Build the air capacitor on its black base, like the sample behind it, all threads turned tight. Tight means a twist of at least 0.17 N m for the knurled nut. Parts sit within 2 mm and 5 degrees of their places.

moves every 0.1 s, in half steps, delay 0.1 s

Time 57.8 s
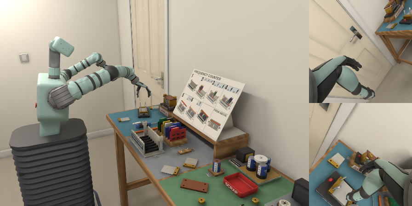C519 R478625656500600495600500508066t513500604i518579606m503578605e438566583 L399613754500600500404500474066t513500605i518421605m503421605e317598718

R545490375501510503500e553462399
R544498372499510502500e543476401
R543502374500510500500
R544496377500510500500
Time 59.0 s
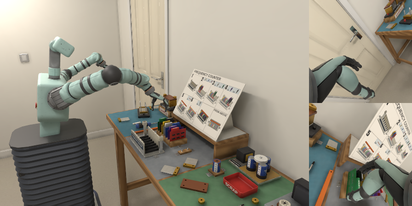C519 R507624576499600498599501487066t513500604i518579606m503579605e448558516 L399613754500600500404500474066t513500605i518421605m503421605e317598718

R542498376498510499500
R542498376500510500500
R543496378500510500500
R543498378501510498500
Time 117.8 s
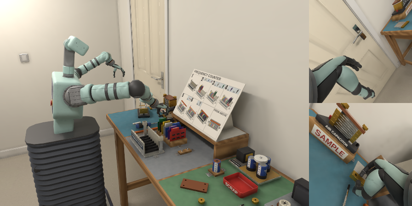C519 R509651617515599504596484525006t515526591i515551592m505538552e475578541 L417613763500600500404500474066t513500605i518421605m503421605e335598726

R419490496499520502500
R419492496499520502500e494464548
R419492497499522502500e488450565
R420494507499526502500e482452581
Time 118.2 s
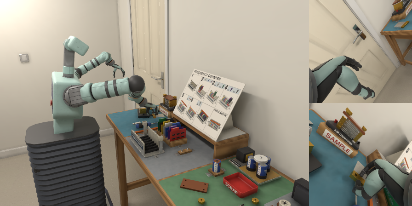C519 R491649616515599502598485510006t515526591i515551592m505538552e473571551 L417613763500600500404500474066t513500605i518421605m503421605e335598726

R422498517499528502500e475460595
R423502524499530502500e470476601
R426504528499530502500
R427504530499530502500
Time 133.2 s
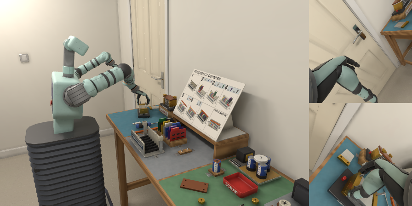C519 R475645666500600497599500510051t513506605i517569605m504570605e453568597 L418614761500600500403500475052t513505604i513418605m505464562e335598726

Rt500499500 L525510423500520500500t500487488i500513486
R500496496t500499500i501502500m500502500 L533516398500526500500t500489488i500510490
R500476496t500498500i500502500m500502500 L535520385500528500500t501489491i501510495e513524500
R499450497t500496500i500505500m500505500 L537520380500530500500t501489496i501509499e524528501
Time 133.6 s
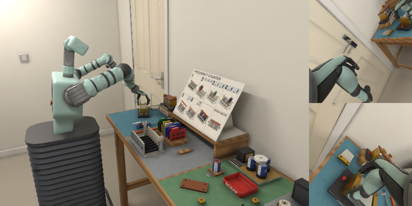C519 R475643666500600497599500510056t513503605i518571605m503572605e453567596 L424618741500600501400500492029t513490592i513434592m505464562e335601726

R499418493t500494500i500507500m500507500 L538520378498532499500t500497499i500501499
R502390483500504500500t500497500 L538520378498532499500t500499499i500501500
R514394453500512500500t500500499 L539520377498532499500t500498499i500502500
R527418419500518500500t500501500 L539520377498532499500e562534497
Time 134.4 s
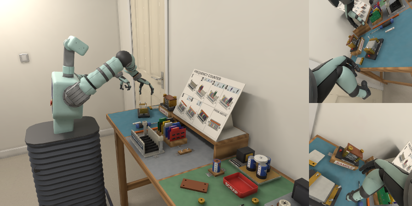C519 R485618638500600499599499487066t513500605i518578605m503578605e458546571 L442628689500600501408499538017t513482590i514441591m505464562e360613724

R541510373499532502500 L537520380498532499500i500499500e591536470
R542508376499530502500 L538520378500532500500e594534460
R542510376500530500500 L538520378500530500500e594532451
R541510373498530499500 L538520378498530499500
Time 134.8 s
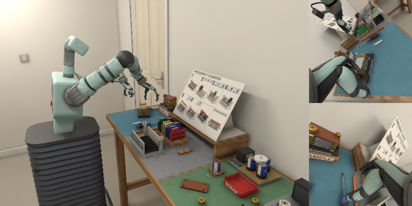C519 R494620611500600500594500465066t513500605i518578605m503578605e462544552 L451633663499600501419499559017t513482590i514440592m505464562e380620716

R541510373498530499500 L538520378498532499500
R542508376500532500500 L540520379499530497500
R542508376500532500500 L539522381499530497500e579524419
R541508377498530499500 L539522381500530500500e573522411
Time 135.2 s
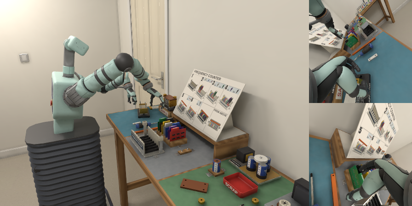C519 R504622584499600500583501444066t513500605i518578605m503578605e462546533 L460639636500600500435500576017t513482590i514440592m505464562e398624701

R539508381498528499500 L537528386500530500500e565520410
R537508385498528499500e493530429 L533534394499528497500e550520413
R530504408498524499500 L522540428499518497500e525524436
R521502436498516499500 L509544469499508497500
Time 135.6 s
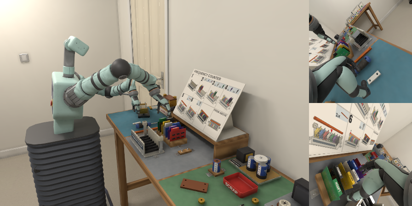C519 R512625560499600501570501429066t513500605i518578605m503578605e459551518 L467646614500600501451499587017t513482590i514440592m505464562e409628684

R509498469499508497500 L500530496
R500496491
hold
L498498499500500500500
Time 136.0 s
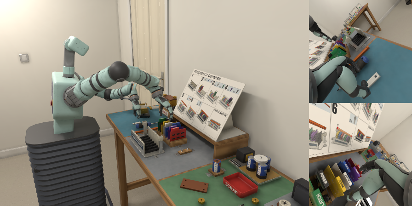C519 R514625556500600500567500426066t513500605i518578605m503578605e459551515 L467651614500600500452500588017t513482590i514440592m505464562e408630682

hold
hold
hold
L497496505
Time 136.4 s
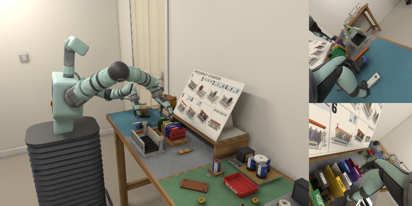C519 R514625555500600500567500426066t513500605i518578605m503578605e459551515 L467651613500600500452500588017t513482590i514440592m505464562e408630682

R495494506 L496496507
hold
hold
hold
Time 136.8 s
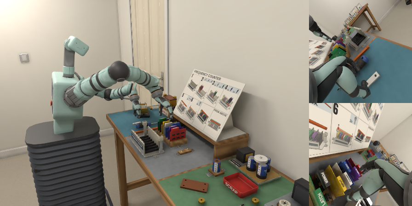C519 R513625556500600500567500426066t513500605i518578605m503578605e459551516 L467651614500600500452500588017t513482590i514440592m505464562e408630683

L497512501
L497528501
L497534501
L496536500
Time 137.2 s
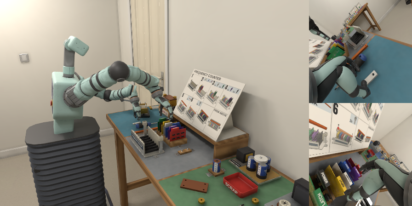C519 R513625556500600500567500426066t513500605i518578605m503578605e459551516 L467656614500600500452500588017t513482590i514440592m505464562e406633682

L496534500
L497528501
L497514501
hold
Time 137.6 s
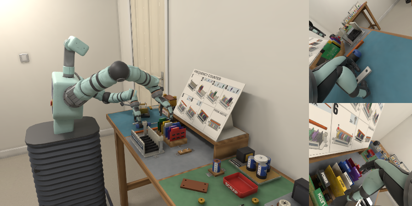C519 R513625556500600500568500426066t513500605i518578605m503578605e459551516 L467662614500600500452500588017t513482590i514440591m505464562e404637681

hold
Lt501497500i500502500
Lt501495500i501504500
hold
Li500504501
Lt500498500i500504501
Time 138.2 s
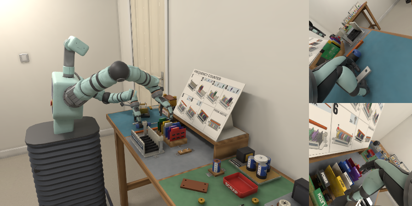C519 R513625556500600500567500426066t513500605i518578605m503578605e459551516 L467662614500600500452500588012t514478590i515443591m505464562e404637681

Li500504501
Lt500498500i500505500
Lt500498500i500505500
Lt500497500i500505500
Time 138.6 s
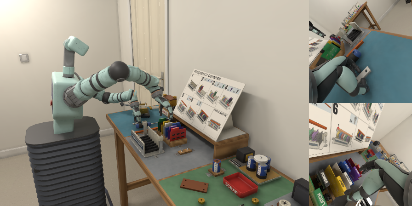C519 R513625556500600500567500426066t513500605i518578605m503578605e459551516 L467662614500600500452500588008t514475590i515446591m505464562e404637681

Lt500497500i500505500
Lt500501500i500501500
Lt500500499i500502499
Lt501497498i501504498m500500497
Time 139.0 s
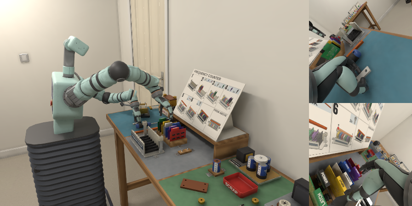C519 R513625556500600500568500426066t513500605i518578605m503578605e459551516 L467662614500600500452500588006t514475591i515448591m505464562e404637681

hold
Lt501496499
Li500504499m500500497
hold
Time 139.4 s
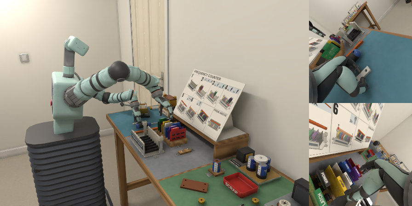C519 R513625556500600500568500426066t513500605i518578605m503578605e459551516 L467662614500600500452500588005t515474590i515449591m505464559e404637681

Lm500500497
Lm500500497
L497494501
L497474501
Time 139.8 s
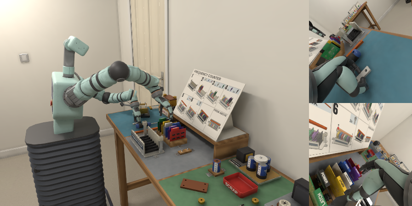C519 R513625556500600500567500426066t513500605i518578605m503578605e459551516 L467662614500600500452500588005t515474590i515449591m505464555e404636681

L498448504t500496498i501505498m500499498
L500418513500502500500
L502400528499506502500e525444521
L505402552500512500500e517444529
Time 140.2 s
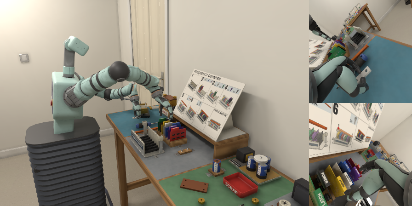C519 R513625556500600500567500426066t513500605i518578605m503578605e459551516 L468646617500600500454500589005t515474590i515449591m505463553e409628685

L509416580500518500500
L512442602500524500500
L515464613500526500500
L515478617500526500500
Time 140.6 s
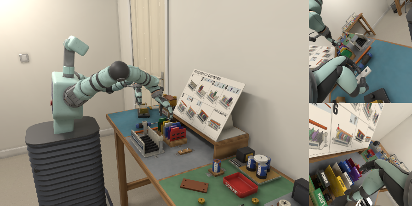C519 R513625556500600500568500426066t513500605i518578605m503578605e459551516 L471633638500600500469500595005t515474590i515449591m505463553e408617694

L514484616502526501500
L514496612502526501500
L513506600502522501500
L506522563503514499500
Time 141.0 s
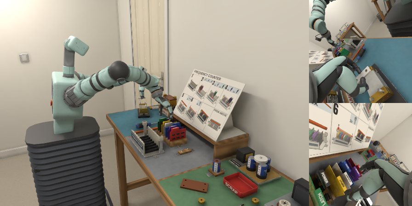C519 R513625556500600500568500426066t513500605i518578605m503578605e459551515 L474633662500600500488500599005t515474590i515449591m505463553e407611699

L501534525503506499500e501520489
L499524506
L497508501
hold
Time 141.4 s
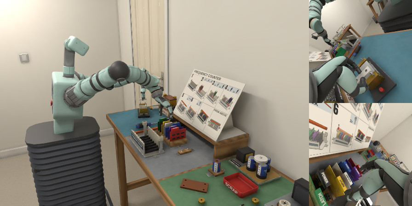C519 R513625556500600500568500426066t513500605i518578605m503578605e459551515 L475638666500600501490499600005t515474590i515449591m505463553e406614698

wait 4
L498498499
hold
L496496498
hold
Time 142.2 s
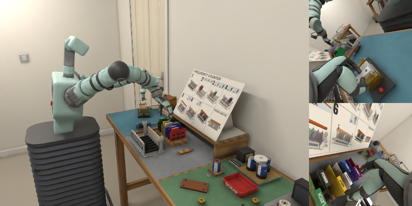C519 R513625556500600500568500426066t513500605i518578605m503578605e459551515 L475638665500600501490499600005t515474590i515449591m505463553e406614698

hold
L497496501498498499500
L498498504497498501500
L496502503
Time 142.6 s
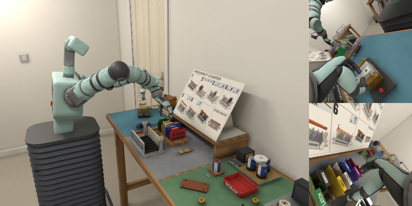C519 R513625556500600500568500426066t513500605i518578605m503578605e459551515 L475638665500600500490500599005t515474590i515449591m505463553e406614698

L497504501
L497506501
L496506498
L496502498
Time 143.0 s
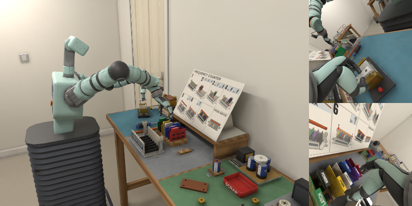C519 R513625556500600500568500426066t513500605i518578605m503578605e459551515 L475640666499600500489500599005t515474590i515449591m505463553e406615698

hold
hold
L497502501
L497508501
L497510501
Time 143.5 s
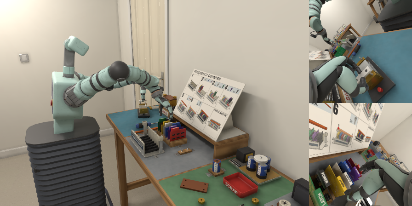C519 R513625556500600500568500426066t513500605i518578605m503578605e459551515 L475641666500600500490500599005t515474590i515449591m505463553e406616698

L498510499
L498510499
L496510500
L496510500
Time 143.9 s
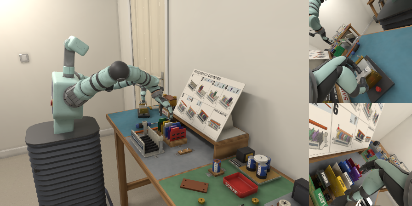C519 R513625556500600500568500426066t513500605i518578605m503578605e459551515 L475644665500600500489500599006t515474590i515450591m505463553e405618697

L497508501
hold
hold
hold
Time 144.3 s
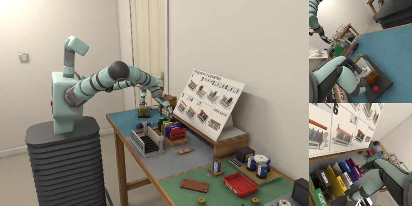C519 R513625556500600500568500426066t513500605i518578605m503578605e459551515 L475646666500600500490500599005t515474590i515450591m505463553e405618697

R496474500e499500497 Lt500498499i500502499
R496450500e494498490 Lt499500500i500501500
R498444499e493492496 Lt500501500i500499500
R498452499e495490502 L496492500t500502500i500498500
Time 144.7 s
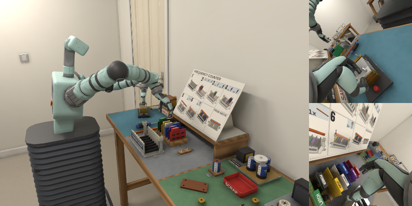C519 R513617556500600500568500426066t513500605i518578605m503578605e457550513 L475646665500600500489500599006t514475590i515449592m505463553e405618697

R497470501 L497472501t500503500i500497499
R497488501 L498446504t500504501i500497500
L495418515500498500500t499506501i499493500m500501503
L490406533500496500500t499504500i499493500m500501506
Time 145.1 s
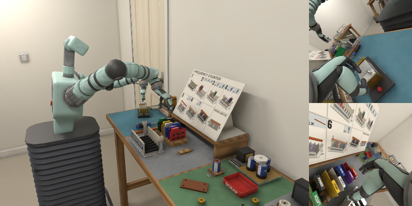C519 R513613556500600500567500426066t513500605i518578605m503578605e456549513 L475635667500600500489500599013t514479591i515445591m505463554e406612699

L481436573500492500500i499495500m500501506
L473474607500490500500m500500505
L471496622500488500500m500500504
L473500616500488500500
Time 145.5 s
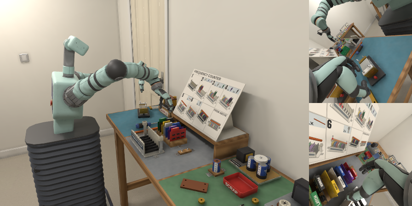C519 R513613556500600500568500426066t513500605i518578605m503578605e456549513 L470627688500600500482500598017t514481590i514440591m505464561e400605708

L479498588501492498500
L486498555501494498500
L491498527
hold
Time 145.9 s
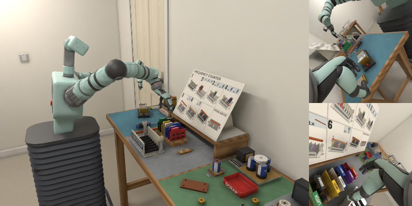C519 R513613556500600500567500426066t513500605i518578605m503578605e456549513 L467627702501600499477501597017t514481590i514440591m505464562e396604712

L498498499502500501500
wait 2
L496496498
hold
R497496496
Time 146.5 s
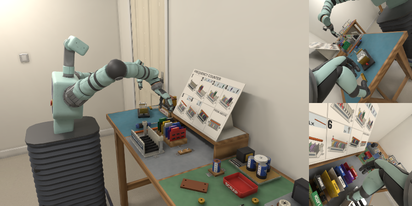C519 R513613556500600500568500426066t513500605i518578605m503578605e456549513 L467627702500600500477500597017t514481590i514440591m505464562e396603712

hold
R499498497
hold
hold
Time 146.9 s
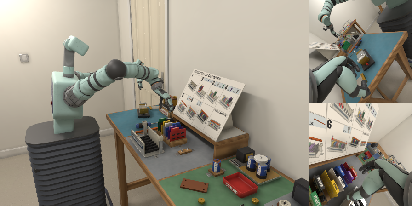C519 R514614556500600500568500426066t513500605i518578605m503578605e456549513 L467627702500600500477500597017t514481590i514440591m505464562e396603712

hold
B502496500
B507485500
B512471500
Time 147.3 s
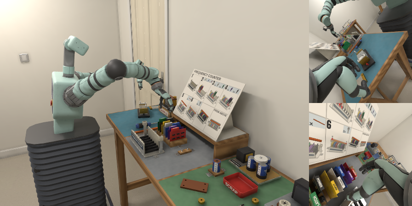C519 R514612555501600500568499426066t513500605i518578605m503578605e459549511 L468627701501600500477501597017t514481590i514440591m505464562e399603710

B517460500
L509496487 B519455500
B518458500
B514468499
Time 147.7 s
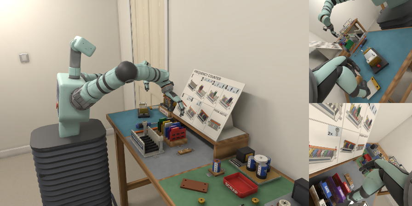C519 R532615539500600501567501426066t513500605i518578605m503578605e473549498 L485627685500600501477499597017t514481590i514440591m505464562e413603696

R484486510498500499500 B508482499
hold
hold
hold
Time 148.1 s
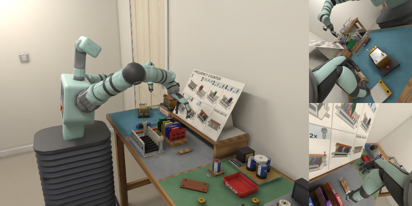C519 R533613537500600500567500426066t513500605i518578605m503578605e476549494 L487627684500600500477500597017t514481590i514440591m505464562e416603693

hold
hold
hold
hold
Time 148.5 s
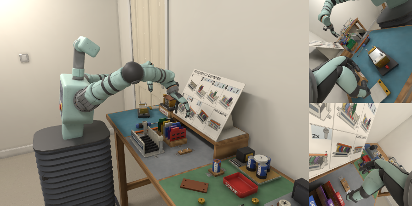C519 R534614537500600500567500426066t513500605i518578605m503578605e476549494 L488627683500600500477500597017t514481590i514440591m505464562e417603693

hold
hold
L496500500
L498518499
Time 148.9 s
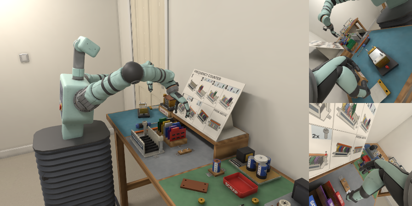C519 R533613537500600500567500426066t513500605i518578605m503578605e476549494 L487627683500600500477500597017t514481590i514440591m505464562e417603693

L497538501
L496560503
L496574504
L494564504500498500500
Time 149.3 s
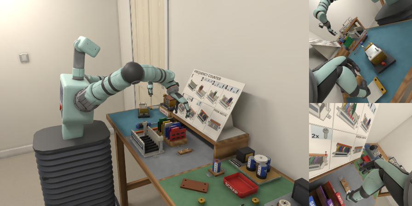C519 R534613537500600500567500426066t513500605i518578605m503578605e476549494 L487640684500600500477500597017t514481590i514440591m505464562e415611692

L495542502
L497518501
L498504499
hold
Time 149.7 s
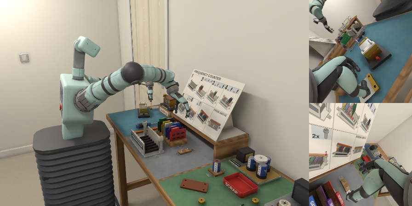C519 R534613537500600500567500426066t513500605i518578605m503578605e476549494 L487647684500600500476500597017t514481590i514440591m505464562e415614691

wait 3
Lt500501501i500499502m500500501
Lt501505507i500493509m500499510
Lt501515513i501482513m499492527
Lt501524512i503477511m498468540
Lt501524506i504481504m499449532
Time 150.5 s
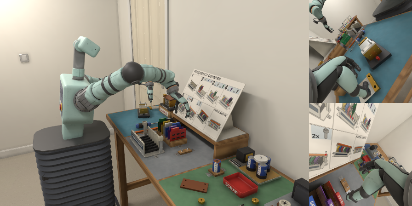C519 R534613537500600500567500426066t513500605i518578605m503578605e476549494 L487647684500600500476500597033t514490600i514427603m504462580e415614691

Lt498516500m499454516
Lt498507499i502495499m500476502
Lm500490499
Lm500496500
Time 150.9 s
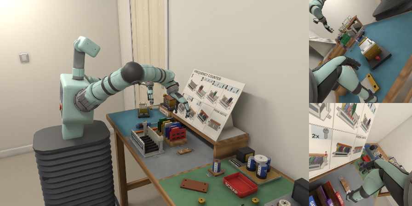C519 R534613537500600500567500426066t513500605i518578605m503578605e476549494 L487647684500600500476500597081t513510603i518412604m503414605e415614691

Lt500491501i500508501m500506500
Li500511501m500506500
Lt500492501i500506501
Lt500499500
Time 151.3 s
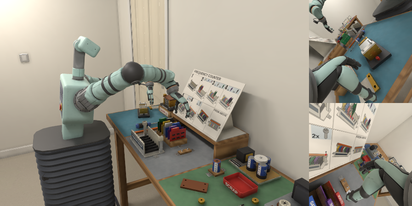C519 R534613537500600500567500426066t513500605i518578605m503578605e476549494 L487647684500600500476500597072t513503604i518420605m503417605e415614691

Lt500494501i500502501m500503501
Lt500498500i500501500m500503500
Lt500497500m500501500
Lt500495500i500502500m500502500
Lt500501500i500500499
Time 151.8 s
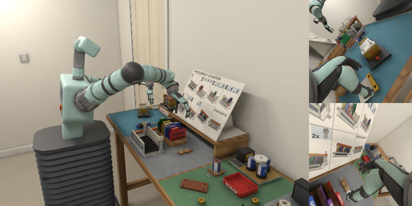C519 R534613537500600500567500426066t513500605i518578605m503578605e476549494 L487647684500600500476500597064t513498605i518422606m503421605e415614691

Li500501500
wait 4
L496510498
L496526498
L498534499
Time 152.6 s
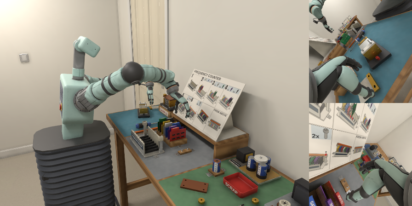C519 R534613537500600500567500426066t513500605i518578605m503578605e476549494 L487649684500600500476500597066t513500605i518422606m503421605e415616691

L499536497
L497532496
L496526498
L496512498
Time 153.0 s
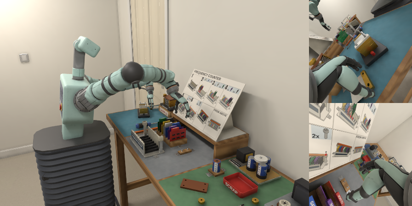C519 R534613537500600500567500426066t513500605i518578605m503578605e476549494 L487657684500600500476500597066t513500605i518422606m503421605e415619689

L498502499
hold
hold
Lt500499500i500501500m500503500
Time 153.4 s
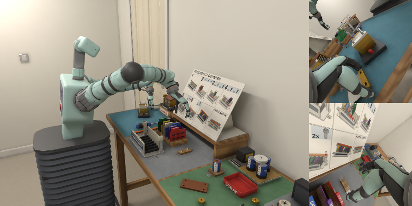C519 R534613537500600500567500426066t513500605i518578605m503578605e476549494 L487658684500600500476500597066t513500605i518422606m503421605e415619689

Lt500497500i500503500m500505500
hold
Lt500497500i500503500m500505500
Lt500497500i500503500m500505500
Lt500497500m500505500
